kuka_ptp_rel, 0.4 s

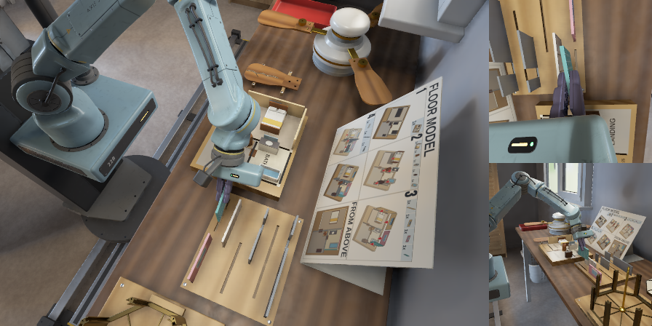R joints -45 54 -65 108 11 42 -126, 561 -78 118, 6 -57 -82, -100 -10 0, 4. Torso joints 448. Base. Camera 694 -287 688, -18 47 -87, 93 36 0

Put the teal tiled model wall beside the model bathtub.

PTP_REL {A1 -0.61, A2 -6.85, A3 4.58, A4 3.83, A5 -1.00, A6 -12.59, A7 -6.24}
GRIP(0.0)
